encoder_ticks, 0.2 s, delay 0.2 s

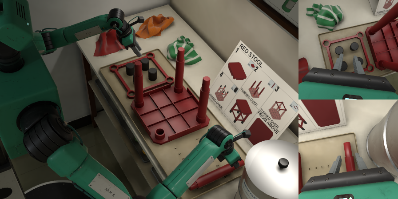R joints 31 31 -17 89 -148 87 13, 700 -378 80, 41 0 -91, 0 -100 0, 46. L joints 33 41 -25 107 -130 88 7, 634 295 150, 41 -20 -89, -43 -90 0, 32. Torso joints 679. Base. Camera -1 -1039 1378, 32 61 -73, 89 -46 0
2405,2405,1857,3057,363,3035,2200,46,2418,2519,1763,3263,573,3047,2129,32,679,0,0,2048

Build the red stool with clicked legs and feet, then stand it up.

2407,2403,1854,3048,361,3028,2199,46,2418,2518,1763,3263,573,3047,2129,32,679,0,0,2048
